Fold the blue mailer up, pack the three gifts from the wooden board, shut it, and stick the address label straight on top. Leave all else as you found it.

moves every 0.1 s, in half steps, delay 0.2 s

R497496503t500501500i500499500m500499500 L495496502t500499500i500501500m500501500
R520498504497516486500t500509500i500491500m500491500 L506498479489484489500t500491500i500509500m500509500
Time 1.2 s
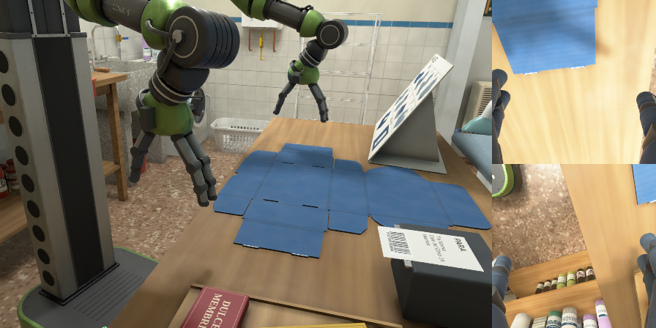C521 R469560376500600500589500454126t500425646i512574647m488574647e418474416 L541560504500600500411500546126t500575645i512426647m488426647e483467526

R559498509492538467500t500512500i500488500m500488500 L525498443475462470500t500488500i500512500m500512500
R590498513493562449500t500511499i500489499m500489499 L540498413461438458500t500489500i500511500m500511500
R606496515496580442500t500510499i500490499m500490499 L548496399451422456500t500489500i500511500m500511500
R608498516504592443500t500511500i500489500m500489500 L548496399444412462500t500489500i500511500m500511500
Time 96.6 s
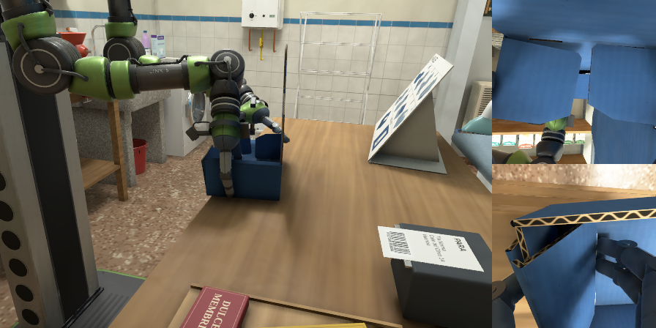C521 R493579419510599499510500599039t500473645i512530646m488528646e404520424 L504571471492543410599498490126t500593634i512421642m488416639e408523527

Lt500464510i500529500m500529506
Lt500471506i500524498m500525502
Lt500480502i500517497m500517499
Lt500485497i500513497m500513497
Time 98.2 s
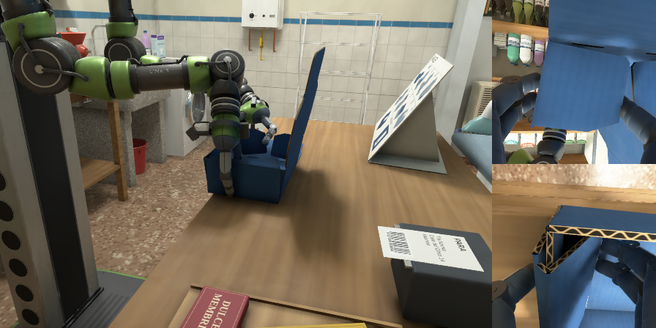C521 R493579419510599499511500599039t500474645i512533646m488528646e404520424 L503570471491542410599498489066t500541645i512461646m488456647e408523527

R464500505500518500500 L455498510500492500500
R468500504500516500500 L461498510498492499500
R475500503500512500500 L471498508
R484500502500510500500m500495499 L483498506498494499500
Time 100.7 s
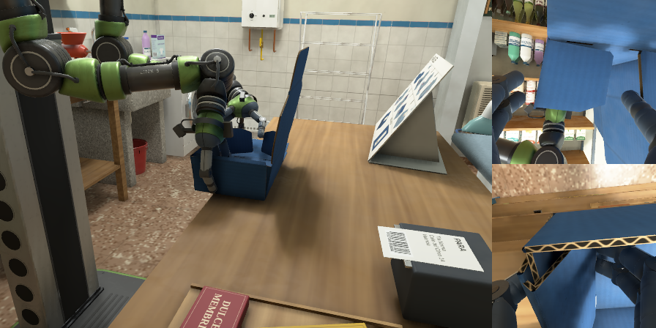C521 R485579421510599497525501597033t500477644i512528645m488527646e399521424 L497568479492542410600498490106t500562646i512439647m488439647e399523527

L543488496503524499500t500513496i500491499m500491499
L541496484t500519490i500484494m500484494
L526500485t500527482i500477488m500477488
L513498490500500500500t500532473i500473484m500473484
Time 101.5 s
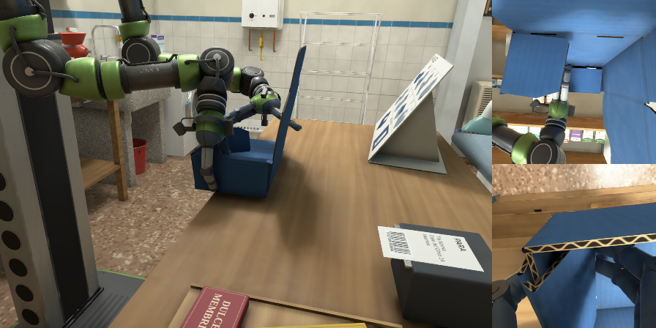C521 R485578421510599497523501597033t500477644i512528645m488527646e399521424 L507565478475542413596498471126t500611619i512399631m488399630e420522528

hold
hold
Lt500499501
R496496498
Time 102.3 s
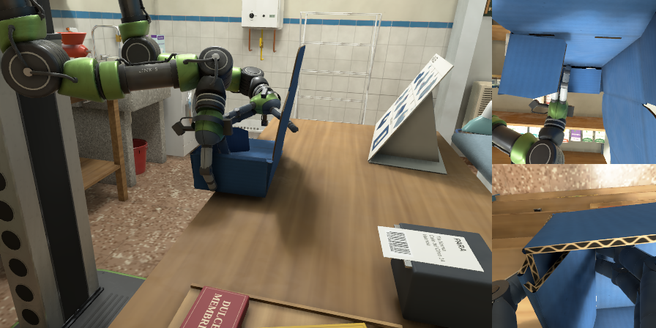C521 R485577421510599497523501597033t500477644i512528645m488527646e398521424 L507565478475542413596498472126t500603627i512398629m488398629e420522528

hold
R498502499 L504506528503498499500
R498504499 L507514552507498499500
R498504499 L501530556
R497502501 L487542538
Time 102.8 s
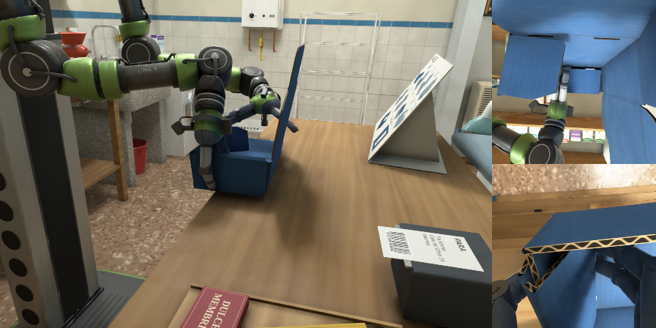C521 R484577421510599497523501597033t500477644i512528645m488527646e398522424 L507566479475543413596498472126t500603627i512398629m488398629e420522528

L456534517
L428518501
L413504480
L414500461
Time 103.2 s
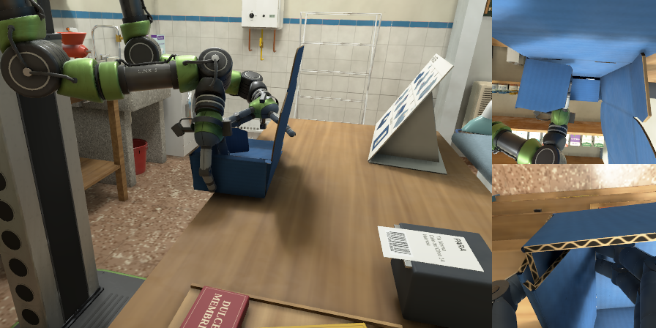C521 R484578421510599497523501597033t500477644i512528645m488527646e398522424 L506572487476545414596498472126t500603627i512398629m488398629e420523529

L432498440
L452498427500500500500
L476498421
L497500423
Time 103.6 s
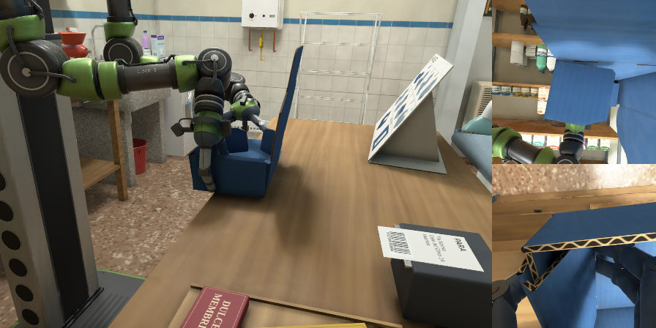C521 R484578421510599497523501597033t500477644i512528645m488527646e398522424 L492572482476546414596498473126t500603627i512398629m488398629e405523527

L516500433
L526498446t500499501
L523498466
L512498481
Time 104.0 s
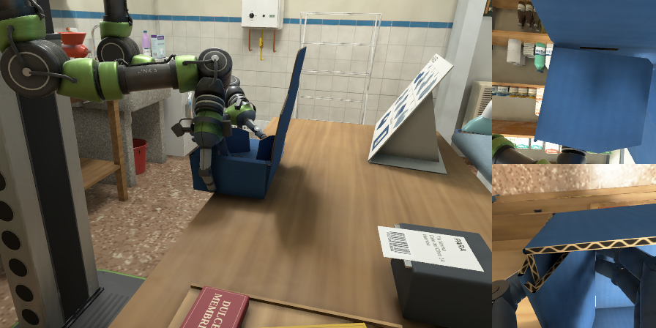C521 R484578421510599497523501597033t500477644i512528645m488526646e398522424 L490573468476546414596499473126t500604626i512398629m488398629e403523528

Lt500499500
L497498501
L483498521t500500499
L472498543
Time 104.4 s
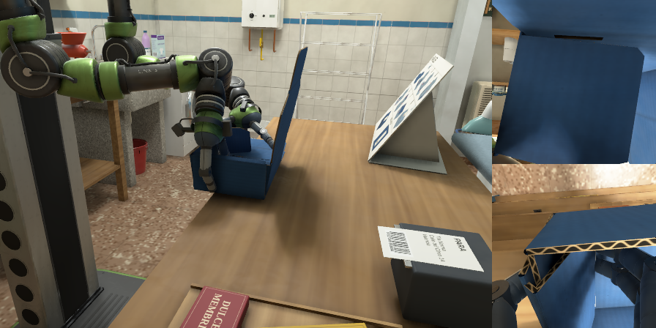C521 R484578421510599497523501597033t500477644i512528645m488526646e398522424 L493573464476546414596498473126t500602627i512398629m488398629e407523527

L478500564t500503497
L499498575t500504496
R498498499 L538494561t500505496
L570486535t500504497
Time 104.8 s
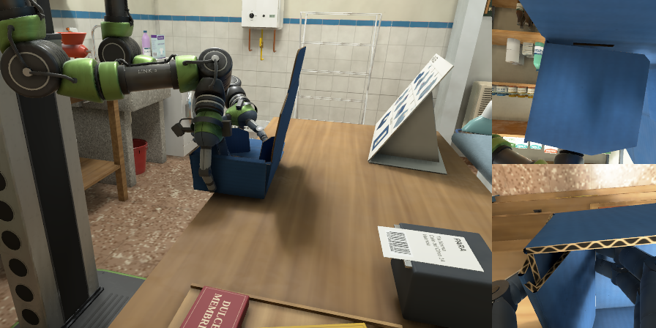C521 R484578421510599497523501597033t500477644i512528645m488527646e398522424 L490572470477546414596498473126t500599629i512398629m488398629e403523528

L582478505
L572472488
L543478485
L517486490
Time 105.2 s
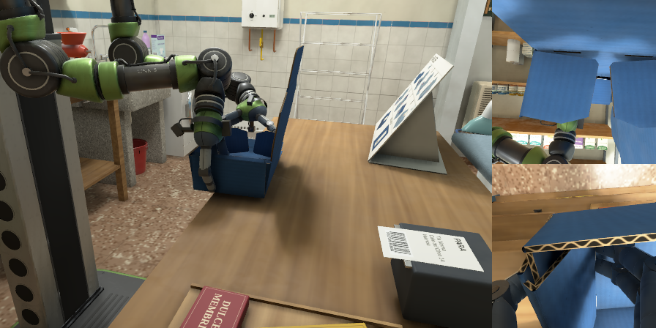C521 R484578421510599497523501597033t500477644i512528645m488527646e398522424 L500571478476545414596498473126t500603627i512398629m488398629e412523527

hold
hold
hold
R500502500 L491508479496500500500
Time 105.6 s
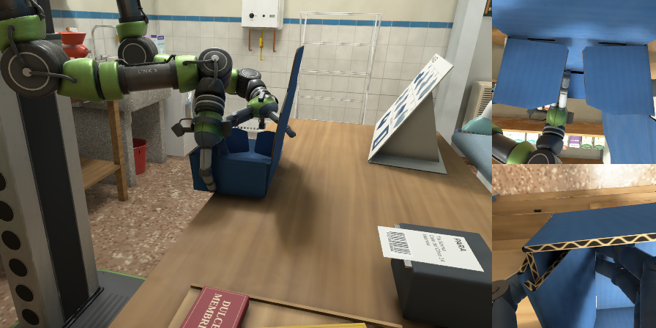C521 R484578421510599497523501597033t500477644i512528645m488527646e398522424 L505568476476545414596498472126t500603627i512398629m488398629e417523527

R500504500 L484514461493500501500
R498504499 L480518453
L485514462
L492508477
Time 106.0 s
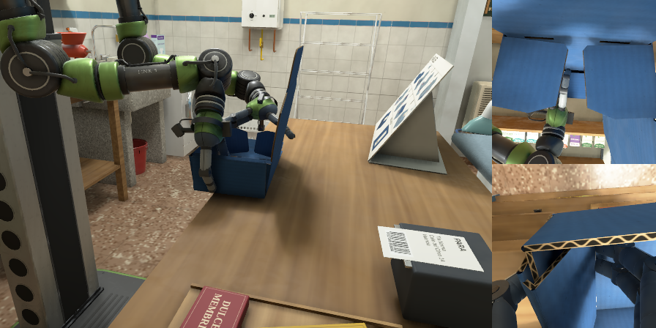C521 R484579421510599497523501597033t500477644i512528645m488527646e398522424 L504569473476544413596498472126t500603627i512398629m488398629e417523527

L494504489498500499500
hold
hold
Lt500499501
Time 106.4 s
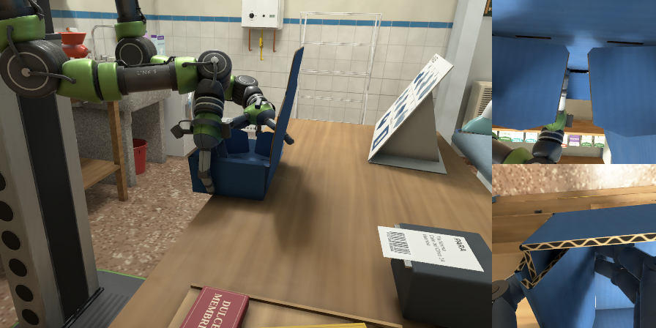C521 R484579420510599497523501597033t500477644i512527645m488526646e398522424 L503571468477542412596498473126t500604626i512398629m488398629e416523527

Li500505503m500505503
Li500514508m500513508
hold
Li500510506m500497498
Lt500496503i500502501m500501500
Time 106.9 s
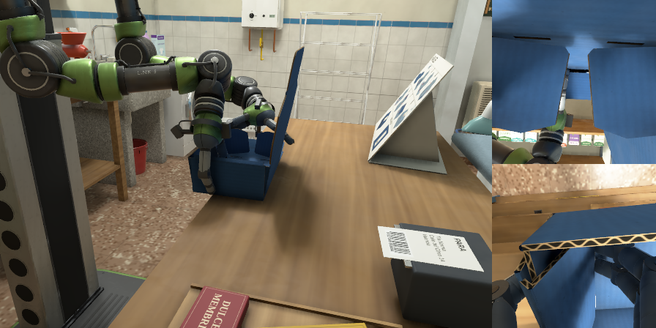C521 R484579420510599497523501597033t500477644i512527645m488526646e398522424 L503571468477542412596497474126t500604625i512404633m488402632e416523527

Lt500492507m500506504
Lt500493506i500501500m500509506
Lt500495504m500506504
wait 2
Rt500516495i500486496m500486495
Rt500511498i500490498m500490497
Rt500508499i500493499m500493498 Lt500497503i500503502m500507505
Rt500506499i500495499m500495498
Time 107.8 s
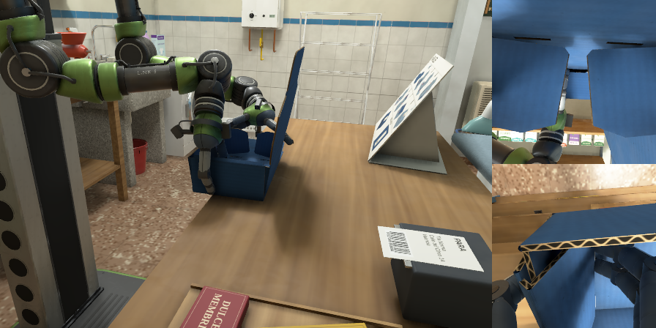C521 R484579420510599497523501597033t500476644i512527645m488526646e398522424 L503571468477542412596497474126t500602627i512409635m488404632e416523527

Rt500506499i500496499m500497499
Rt500505498i500497499m500498499
Rt500505499i500498500m500499500 Lt500495504i500501500m500505503
Rt500504499i500499500m500499500
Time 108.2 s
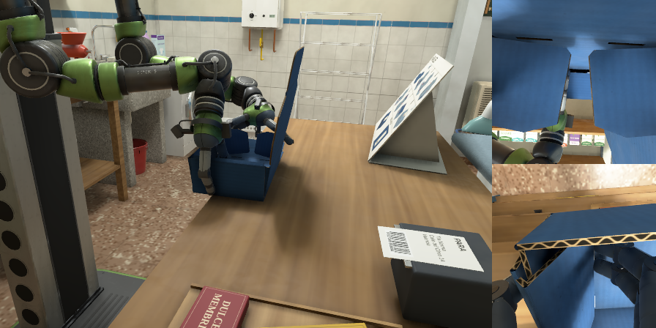C521 R484579420510599496523501597036t500474646i512527646m488526646e398522424 L503571468477542412596497473126t500604626i512410636m488405633e416523527

L497498501
Rm500499500 L498496506
L498496506
Rt500504499i500499500
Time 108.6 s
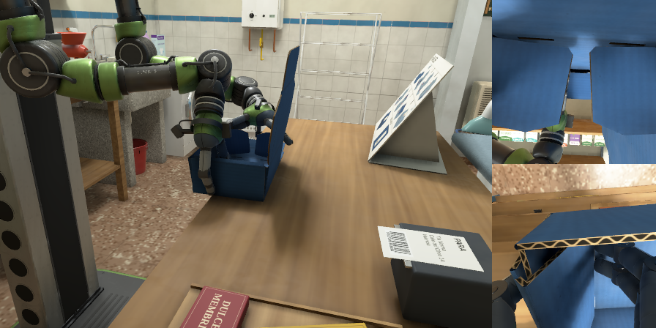C521 R484579420510599497523501597038t500473646i512528646m488527646e398522424 L503571468477542412596497473126t500602628i512411636m488406634e416523527

Rm500499500
hold
Lm500504502
hold
Li500501501
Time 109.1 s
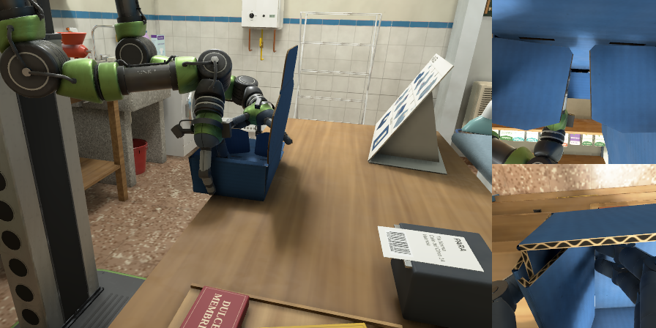C521 R484579421510599497523501597038t500474645i512529646m488528646e398522424 L503571469476542412596498473126t500601628i512411636m488407635e416523527

Rm500499500 Lt500497502
hold
Lt500497503i500501501m500504503
Lt500498502i500502501m500505503
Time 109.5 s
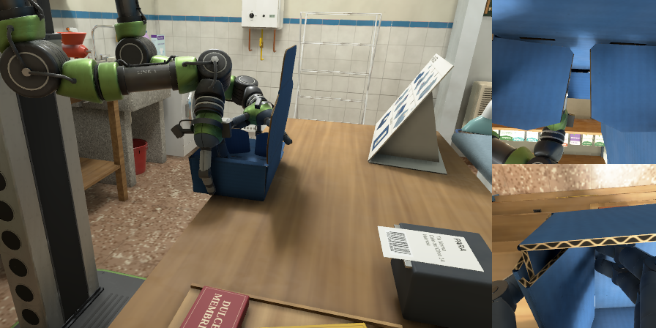C521 R484579421510599497523501597038t500474645i512529646m488528646e398522424 L503571469476542412596498473126t500600629i512412637m488408635e416523527

Lt500497502
hold
Li500501501
Li500502501
Lt500498502i500503502m500505503
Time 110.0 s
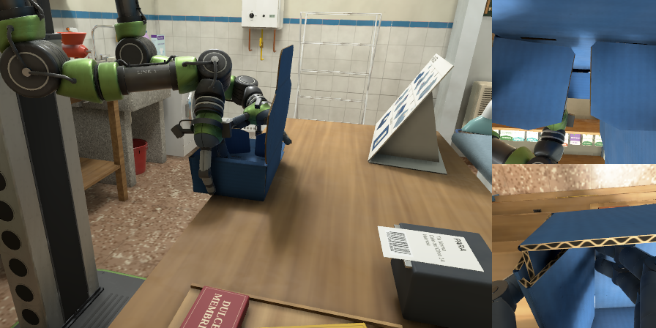C521 R484579421510599497523501597038t500474645i512529646m488528646e398522424 L503571469476542412596498473126t500599630i512413638m488409636e416523527

hold
hold
hold
Lt500497502m500503502
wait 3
Rt500502500m500499500 Lt500497502i500503502
Rt500501500i500499500m500499500
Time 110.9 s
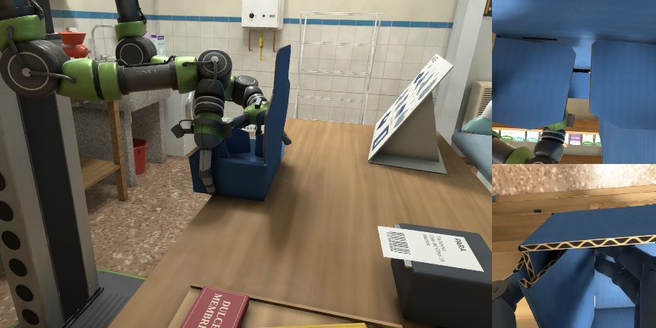C521 R484579421510599497523501597038t500474645i512529646m488528646e398522424 L503571469476542412596498473126t500599630i512414639m488410636e416523527

Rt500499500i500501500m500501500
Rt500498500i500503500m500503500
Rt500497500i500504500m500504500 Lt500497502i500504502m500504502
Rt500497500m500504500
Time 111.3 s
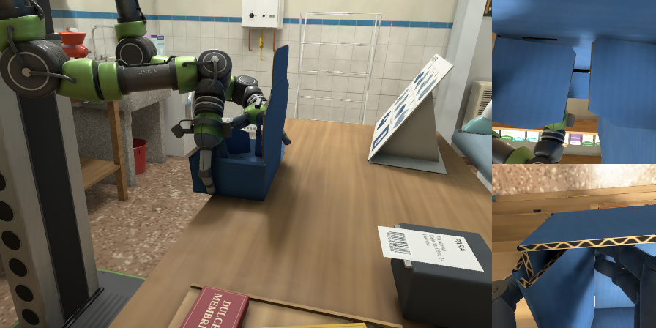C521 R484579421510599497523501597039t500472646i512529647m488528646e398522424 L503571469476542412596498473126t500597631i512415639m488410636e416523527

Ri500502500
hold
R497498501
R500496506t500500499
